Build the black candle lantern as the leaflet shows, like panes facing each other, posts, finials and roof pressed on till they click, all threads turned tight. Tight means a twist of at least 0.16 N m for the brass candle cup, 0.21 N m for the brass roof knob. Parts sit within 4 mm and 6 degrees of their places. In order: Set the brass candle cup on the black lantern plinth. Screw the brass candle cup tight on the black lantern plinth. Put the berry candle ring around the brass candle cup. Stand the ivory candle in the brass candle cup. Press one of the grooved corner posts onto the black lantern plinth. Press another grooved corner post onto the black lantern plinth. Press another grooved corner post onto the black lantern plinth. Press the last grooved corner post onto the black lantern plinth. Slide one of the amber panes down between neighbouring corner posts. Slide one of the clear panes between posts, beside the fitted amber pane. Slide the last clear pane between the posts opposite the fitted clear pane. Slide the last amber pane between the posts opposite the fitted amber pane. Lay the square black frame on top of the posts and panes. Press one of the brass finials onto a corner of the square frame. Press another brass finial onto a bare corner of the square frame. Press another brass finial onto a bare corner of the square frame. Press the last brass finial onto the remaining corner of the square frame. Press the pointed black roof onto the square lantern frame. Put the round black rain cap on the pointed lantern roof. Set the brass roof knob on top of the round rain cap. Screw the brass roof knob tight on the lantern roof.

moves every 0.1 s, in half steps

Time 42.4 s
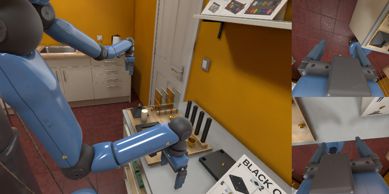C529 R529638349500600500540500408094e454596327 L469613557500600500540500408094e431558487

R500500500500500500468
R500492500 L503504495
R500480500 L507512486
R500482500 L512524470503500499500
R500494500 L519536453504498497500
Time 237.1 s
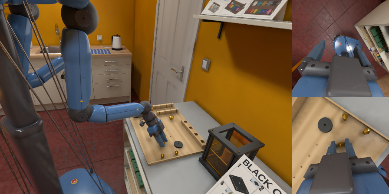C529 R532661412551582474456499410032e433597390 L385629508510598518586500449094e340592431

hold
R500500500503500500468
hold
R500500500500500500500
hold
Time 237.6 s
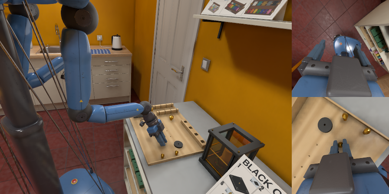C529 R532661412551582475456500410017e433597390 L385629508510598518586500449094e340592431

hold
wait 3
R500486500
R506472499
R524456501
R544444501500502503500
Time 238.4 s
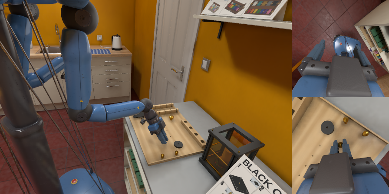C529 R535655412552582475456500410017e434597391 L385629508510598518586500449094e340592431

R563438499
R575432496501502506500
R579430491
R577426487502500504500
R570424483502498504500
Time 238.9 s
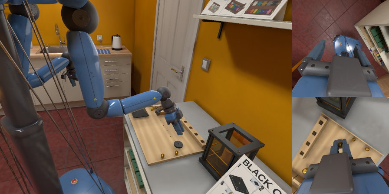C529 R554636411548584475455500411017e452597399 L385629508510598518586500449094e340592431

R567422480502496501500
R565420476502496501500
R566420472500494503500
R567424470502492501500
R569430467502490501500
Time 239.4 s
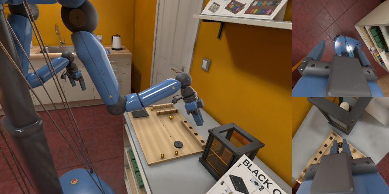C529 R573615404547586480460500408017e472593401 L385629508510598518586500449094e340592431

R576436462500488500500
R580444460498486499500
R584454458498484499500
R588466456500482497500
R592482454498482496500
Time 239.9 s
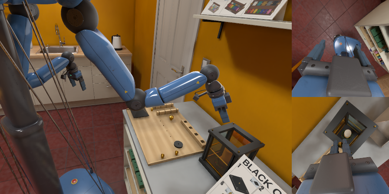C529 R596601392550586486473500404017e494583398 L385629508510598518586500449094e340592431

R591496451498484496500
R591508448499484494500
R586514444500484493500
R573516445500488493500
R557516450500492493500
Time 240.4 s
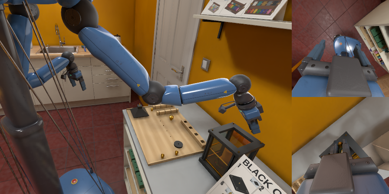C529 R620603378555584493487500401017e509569389 L385629508510598518586500449094e340592431

R536518465499494494500
R520516480
R509510492500498497500
hold
hold
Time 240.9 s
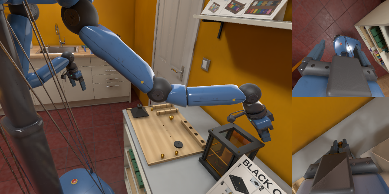C529 R626606372557582495491500400017e513565386 L385629508510598518586500449094e340592431

hold
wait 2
R499500502
R499502502
hold
hold
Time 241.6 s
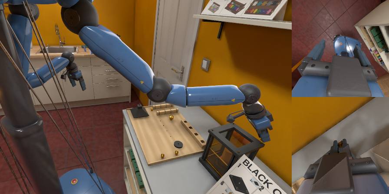C529 R626607372557582495491500400017e513565386 L385629508510598518586500449094e340592431

R500498500
hold
R500504500
R500514500
R500518500
R500518500
R500514500
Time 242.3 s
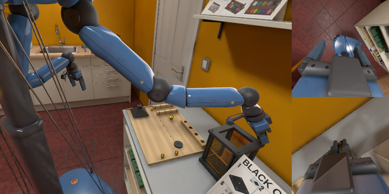C529 R626610372557582495491500400017e513565386 L385629508510598518586500449094e340592431

R500506500
hold
R500504500
hold
R500508500
R500514500
R500520500
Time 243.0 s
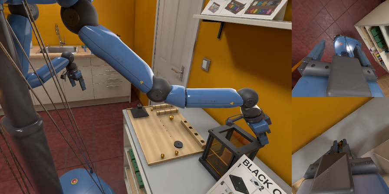C529 R626611372558581495491500400017e513565386 L385629508510598518586500449094e340592431

R500526500
R500530500
R500532500
R500532500
hold
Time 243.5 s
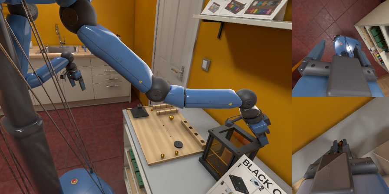C529 R626611372559580494491500400017e513565386 L384629508511598518586500449094e340592431

hold
hold
R500516500
R500504500501500506511
R500502500
hold
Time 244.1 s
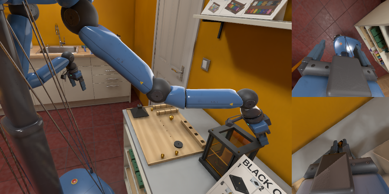C529 R626611372558581495491500400017e512565386 L385629508510598518586500449094e340592431

hold
hold
hold
hold
hold
R500488500
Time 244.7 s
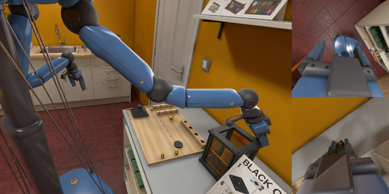C529 R626611372557582495491500400028e513565386 L385629508510598518586500449094e340592431

R500474500
R499454502500502500500
R490446507502504501500
R462452521504512505500
R434468535506520509504
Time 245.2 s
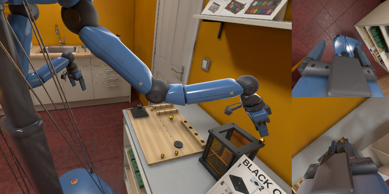C529 R620600376555583493484502401028e511567388 L385629508510598518586500449094e340592431

R415486541508526509500
R406500540508530509500
R402506534508530509500
R402508532508532509500
R401512529507534508500
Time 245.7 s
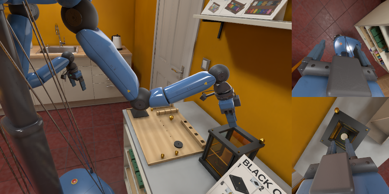C529 R594599386546588485457507410032e496581394 L385629508510598518586500449094e340592431

R404516526507534508500
R408522524507534508500
R413528520507534508500
R420536518504534508500
R428544516504534508500
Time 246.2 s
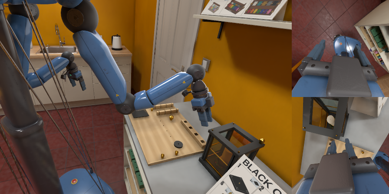C529 R572606391535591478433508427032e481590399 L385629508510598518586500449094e340592431

R436556515502534507500
R444566515500534507500
R449580515500534507500
R453588513498532506500
R456592512494528505500
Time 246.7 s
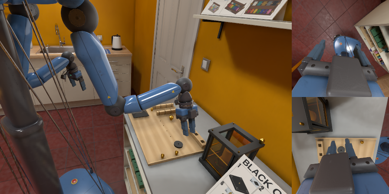C529 R555628395520592468411503454032e469594400 L385629508510598518586500449094e340592431

R460590507495526504500
R468578503496520502500
R476566502496512502500
R483556502497506500500
R489550502500504500500
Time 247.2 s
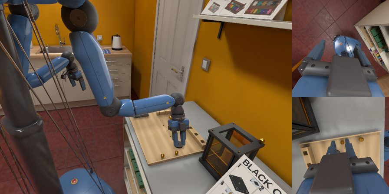C529 R548647396513591461405500467032e463596400 L385629508510598518586500449094e340592431

R493540500500502500500
R497530500
R499516502
hold
hold
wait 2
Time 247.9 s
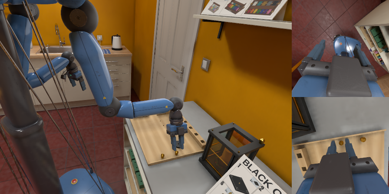C529 R547653396513591461405500468032e462596400 L385629508510598518586500449094e340592431

R500508500
R500516500
R500526500
R500532500
R500528500
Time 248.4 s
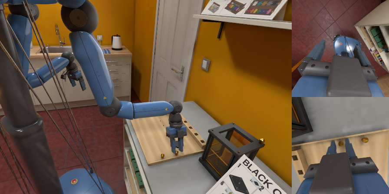C529 R547658396513591461405500468032e463596400 L385629508510598518586500449094e340592431

R500520500
R498510499
hold
R500500500
R500500500500500500468
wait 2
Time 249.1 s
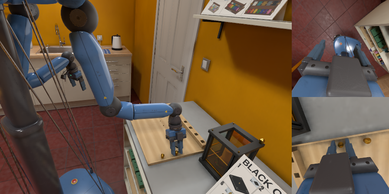C529 R547661396513591461405500468032e463596400 L385629508510598518586500449094e340592431

hold
hold
hold
hold
hold
R500486500
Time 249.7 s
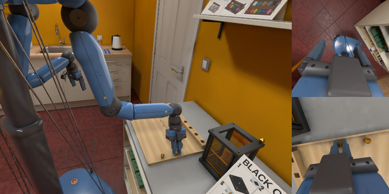C529 R547661396513591461405500468016e463596400 L385629508510598518586500449094e340592431

R502472501
R504452501500498500500
R509432502503494500500
R512414504504488501500
R514404505504482501500
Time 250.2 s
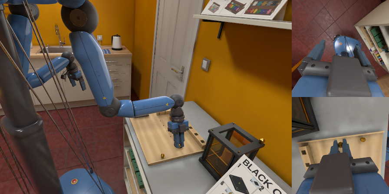C529 R549646397515592464407501463016e462596400 L385629508510598518586500449094e340592431

R516400505503476500500
R516400505503472500500
R522410507503470500500
R532424507503468500500
R544440508502466501500
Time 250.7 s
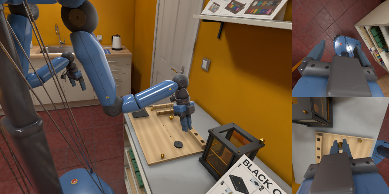C529 R555620399525593473421503439016e468594400 L385629508510598518586500449094e340592431

R554454508500464500500
R564466511500466500500
R572474511500466500500
R580478510498466499500
R587482507497466498500
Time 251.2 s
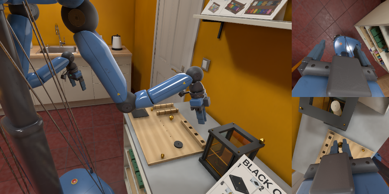C529 R571612401531593481442503418016e483589401 L385629508510598518586500449094e340592431

R591488508497464498500
R596490509498464499500
R598486506500466497500
R595484503498466496500
R582486501498470496500
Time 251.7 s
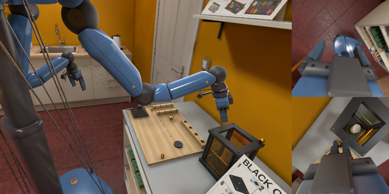C529 R600608403537592491476500403016e502577401 L385629508510598518586500449094e340592431

R567488500498474496500
R546496502498482496500
R526502502500490497500
R510504500
hold
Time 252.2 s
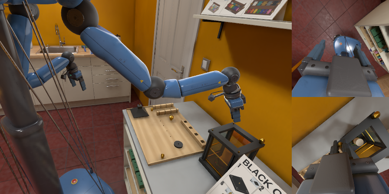C529 R611607403540591496490500400016e509569400 L385629508510598518586500449094e340592431

hold
R500508500
R500518500
R500522500
R500518500
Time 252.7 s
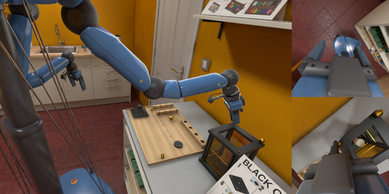C529 R611610403540591496490500400016e509570400 L385629508510598518586500449094e340592431

R498510499
hold
hold
R500512500
R500518500
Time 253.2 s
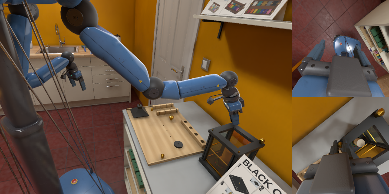C529 R611611403541591496490500400017e509570400 L385629508510598518586500449094e340592431

R500522500
R500526500
R500530500
R500530500
hold
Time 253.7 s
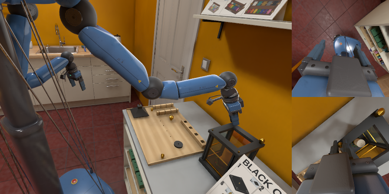C529 R611612403542590496490500401017e508570400 L384629508511598518586500449094e340592431

hold
R500528500
hold
R500524500
R500514500
R500504500500500503511
R500502500500500503500
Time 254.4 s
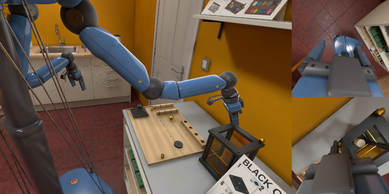C529 R611612403542591496490500401017e508571400 L385629508510598518586500449094e340592431

hold
R500500500
hold
hold
hold
hold
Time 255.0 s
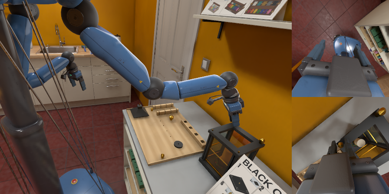C529 R611612403541591496490500400028e508570400 L385629508510598518586500449094e340592431

R500486500
R498472499
R491458498500504500500
R481454496502510501500
R456470489502520501500
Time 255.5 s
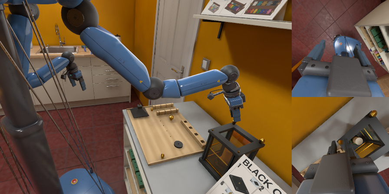C529 R609604403540591495487501401028e508570400 L385629508510598518586500449094e340592431

R430490480500530503504
R416502480503534502500
R410506480503536502500
R407514481502536501500
R409520482502536501500
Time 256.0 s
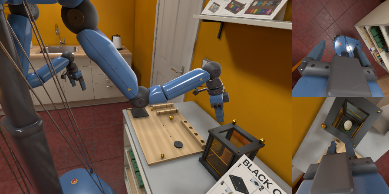C529 R587604397537592485457502410032e493583400 L385629508510598518586500449094e340592431

R412526484503538502500
R412530487503538502500
R414540488502538504500
R418548489500536503500
R420558490499536502500
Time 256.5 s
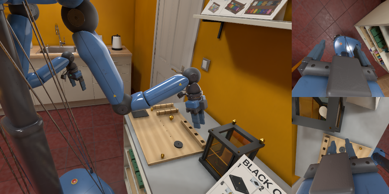C529 R563613394528593475428503431032e475592399 L385629508510598518586500449094e340592431

R422566492499536502500
R424574491498536503500
R427578491496534502500
R430578490496530502500
R433576490496524502500
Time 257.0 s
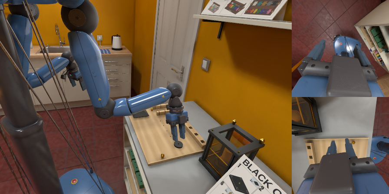C529 R543633391517592466410501457032e456597398 L385629508510598518586500449094e340592431

R443566493496518499500
R455554497497512498500
R464548498498508499500
R471544499
R478538499500502500500
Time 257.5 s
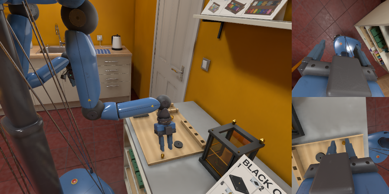C529 R530649390514591461405500468032e444598396 L385629508510598518586500449094e340592431

R484528501
R492514501
R497504500
hold
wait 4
R501498498
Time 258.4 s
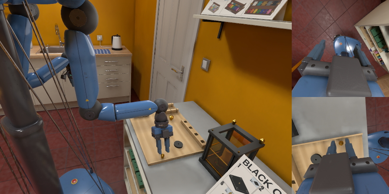C529 R528653390513591461405500468032e442598395 L385629508510598518586500449094e340592431

hold
hold
hold
R500508500
R502518501
R502526501
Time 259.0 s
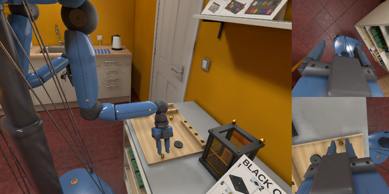C529 R529655390513591461405500468032e443598396 L385629508510598518586500449094e340592431

R500532500
R500530500
R499520502
R499510502
R498502499
